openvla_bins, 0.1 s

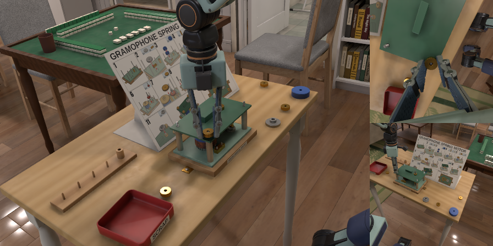R 55 12 890, 10 84 54, 99 -8 -6, 25. Camera 611, -10 -84 -53

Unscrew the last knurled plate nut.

128 128 128 123 90 103 34
